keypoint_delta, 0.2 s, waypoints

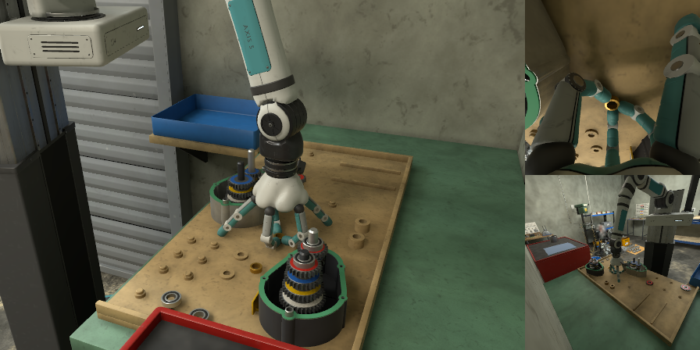R 33 516 782, 0 100 0, 18 0 -98, 18, tips 0 -17 131, 109 -35 133, 10 13 132, -10 14 132, -108 -35 133. Base. Camera 527, 0 43 90, 100 0 0

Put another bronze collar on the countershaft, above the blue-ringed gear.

R500501500502501486496501515t500503498i494502505m498498498r502497498l506502505 B500500500
